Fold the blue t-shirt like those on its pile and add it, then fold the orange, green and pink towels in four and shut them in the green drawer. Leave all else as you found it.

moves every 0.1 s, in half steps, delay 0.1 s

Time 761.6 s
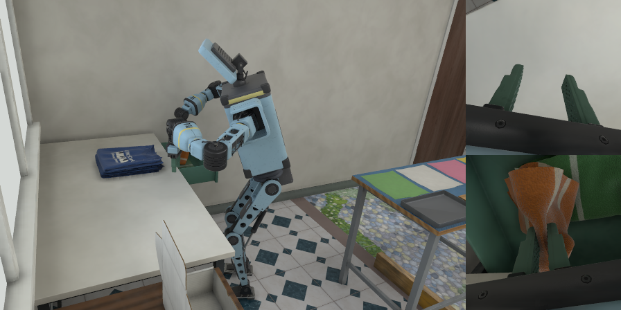C524 R425732828493599514543516411012e482647868 L443693654500600500483500401049e491646594

R486476532
R488480526
R492486520
R496492510
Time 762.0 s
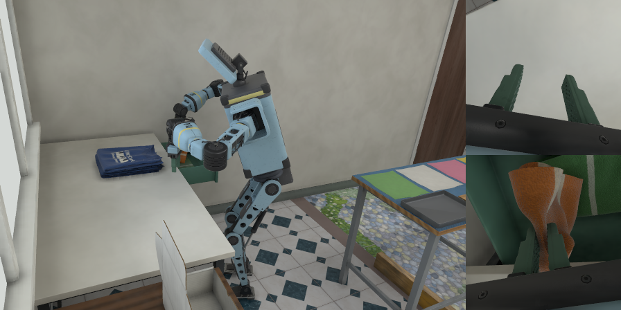C524 R423727834493599515543517411012e485645869 L443693654500600500483500401049e491646594

hold
hold
hold
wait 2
R498492506
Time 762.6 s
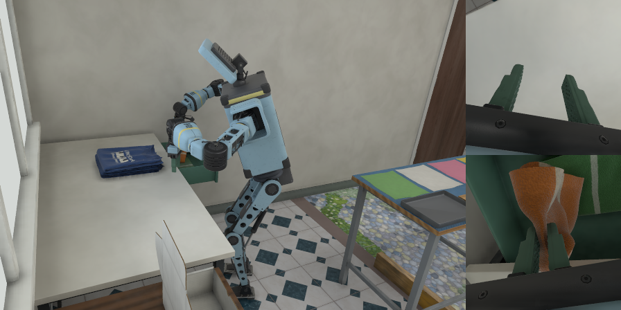C524 R422726836493598516543517411012e485645869 L443693654500600500483500401049e491646594

R496484512504500502500
R492474518
R492468522504500502500
R490464526504500502500
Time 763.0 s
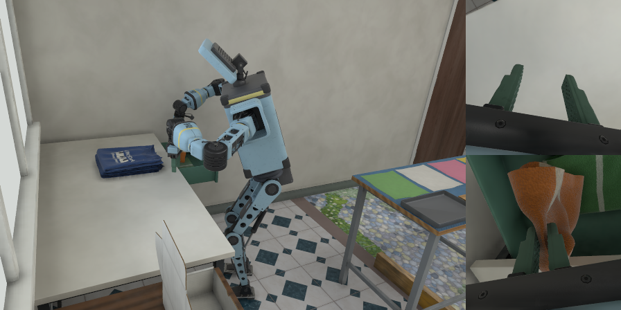C524 R421722838492598517543519412012e486644870 L443693654500600500483500401049e491646594

R490466528506500502500
R490468530506500502500
R490468530508500504500
R490470530508500504500
